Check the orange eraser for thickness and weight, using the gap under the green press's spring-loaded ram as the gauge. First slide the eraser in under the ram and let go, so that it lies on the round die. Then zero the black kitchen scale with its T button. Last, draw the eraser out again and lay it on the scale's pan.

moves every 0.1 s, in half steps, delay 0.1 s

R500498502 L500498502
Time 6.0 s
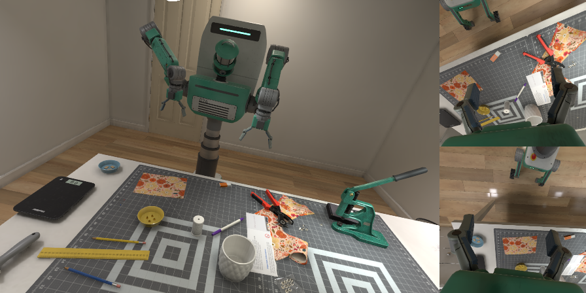C525 R452601548500600500597500474116e403507605 L558597481500600500597500474116e575503555

B503500506
B511499521
B520499537
B524499543
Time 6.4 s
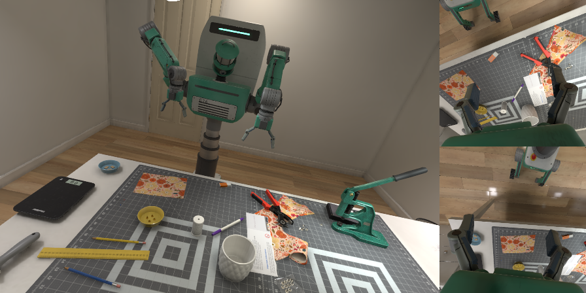C525 R454600543500600500597500478116e403507601 L563597481500600500597500478116e576503555

L502500498 B521500538
B512500522
hold
hold
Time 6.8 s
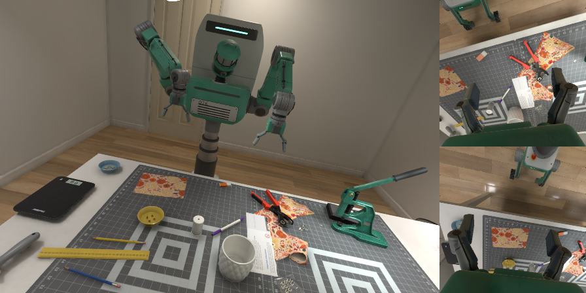C525 R460601530500600501599500487116e404507581 L575598478500600500599500487116e581503554

hold
hold
hold
hold
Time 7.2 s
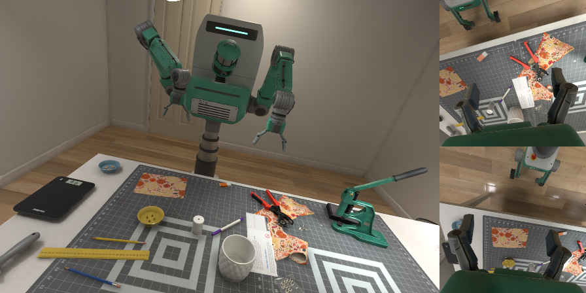C525 R460601531500600500599500486116e404507582 L574597478500600500599500486116e581503554

hold
R491502495498500500497 L496504503500504500500
R476508483496502501489 L489514505500510500493
R454516464492504501500 L479530507500518500500
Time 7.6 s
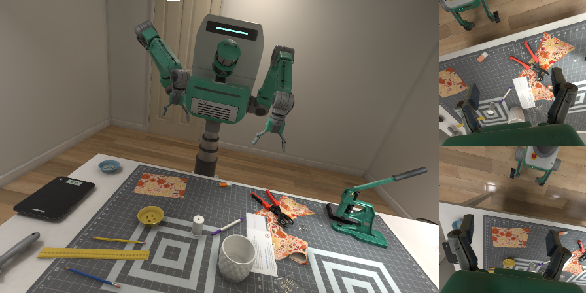C525 R459601530500600499599500486116e403508581 L573598478500600500599500484116e581503553

R438522450488506502478 L471542508500526500486
R423528440484506502500e473522491 L465552510500532500500
R417532435483506504476e469526488 L462558511500536500481
R416534433483508504500 L460558513498536500500
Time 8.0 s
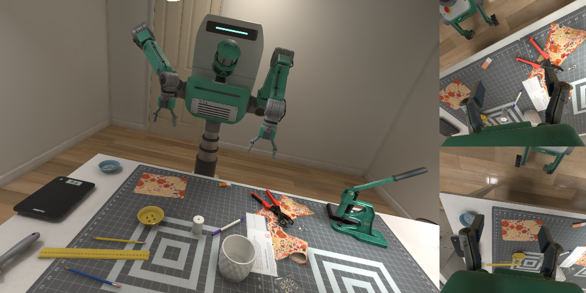C525 R445607518498600490598500482090e399510581 L567608480500600501594500465098e580506550

R416532433481508504490 L460560513498536500493
R416532433481506504500 L460558511500536502500
R414532433481506506489e479528477 L460560513500536502493
R414532431481508506500e481532473 L460560511500538500500
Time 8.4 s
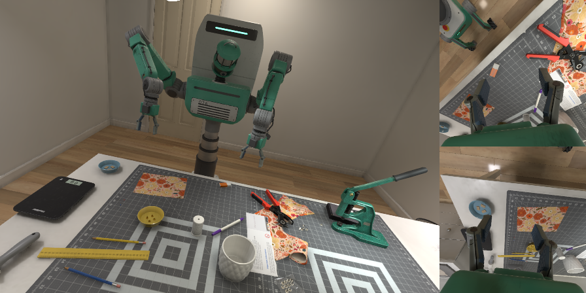C525 R427615504496598479597500477070e394516578 L558622482500600500581500441084e578511544

R414532431481508506489e485532472 L460560511500538500494
R416532433483508506500e488536470 L462560513500536502500
R418530433483508506490e488538468 L462560513498536502493
R418530431483508506500 L462560511498536500500
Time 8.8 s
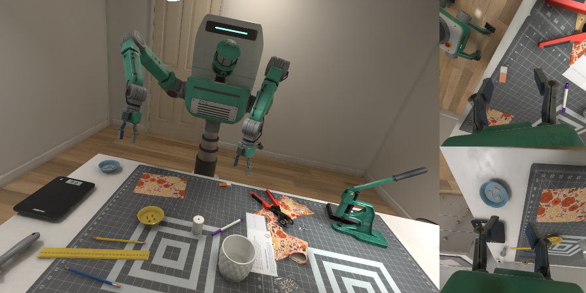C525 R406623487490594467596500471043e389524572 L549637484500600500559500419067e573519535

R416530431481508506489 L462558511500536500494
R416532431481506506500 L467554510500532502500
R416530431483506508490e491552463 L470548510500528502500
R416530433483508508500e491558461 L479534507500522500500
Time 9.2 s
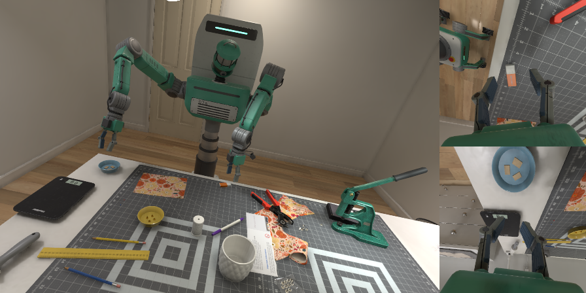C525 R390630473486589457594500467028e387531567 L542648486500600500540500408061e570525531

R418530433481508508489e493562459 L487520506500514500500
R418530431481508508500 L496506503
R418528431483508508495
R423526436485506506500
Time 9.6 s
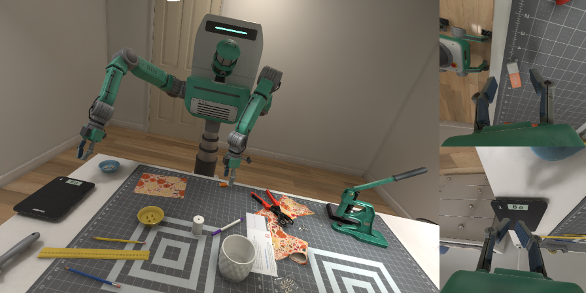C525 R372637459478583448592500462008e385543559 L539652487500600500532500405061e567529528

R433524443485506506495 L502498502
R449516459487504504500 L502498502
R471508474492502503500
R487500490496502503500
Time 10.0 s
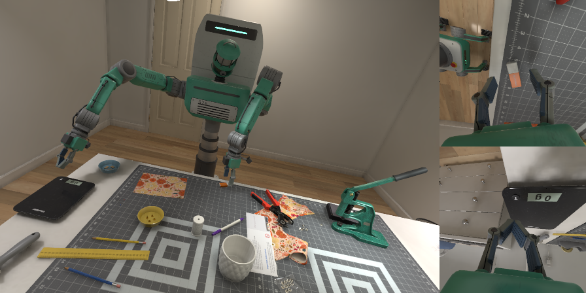C525 R359643448474578443591500459000e385557553 L539653487500600500532500405061e567529528

hold
hold
hold
hold
hold
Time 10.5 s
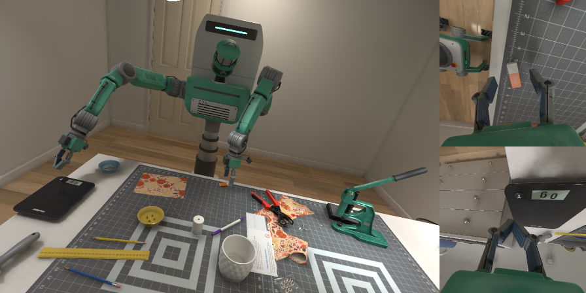C525 R358643447473577442591500458000e385559552 L539653487500600500532500405061e567529528

hold
R505494505
R507492505 L504496502
L503494504
R503494504
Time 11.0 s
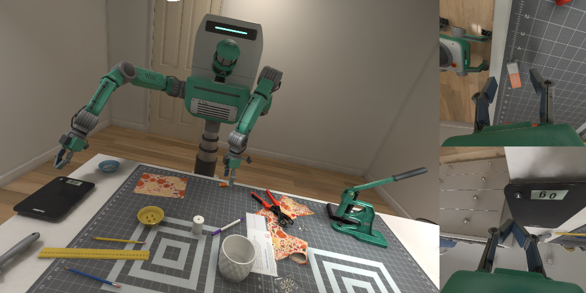C525 R358643447473577442591500458000e385558552 L539652487500600500532500405061e567529528

hold
L502498500
L502498500500502500497
L504498502498502504500
L504500502497500508494
